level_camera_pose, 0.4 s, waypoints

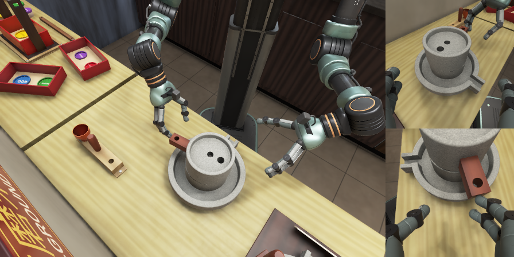R -29 588 437, 38 85 -36, -66 -3 -75, 65, tips 0 -40 146, 12 47 148, -12 38 147. L 219 526 327, -81 59 1, 1 1 100, 126, tips 0 83 141, 12 -82 142, -12 -82 142. Base. Camera 1491, 3 81 58, 100 -4 0
R493647359538585464434497425065t500500500i500500500m500500500 L555632332419559501501501600126t500500500i500500500m500500500 B500500500

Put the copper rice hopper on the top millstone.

R487645363539584463434497425080t500492500i500502499m500509500 Lt500501500
